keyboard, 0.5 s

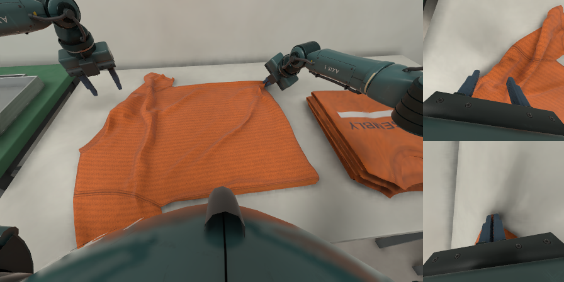R 222 380 625, -19 77 61, 60 58 -55, 4. L -319 301 464, -4 99 17, 91 -3 41, 60. Base. Head 3 50. Camera 1201, 0 77 64, 100 0 0

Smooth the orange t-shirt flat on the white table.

R> x3 L> d5 f4 w1 k2 q18 l2 x4
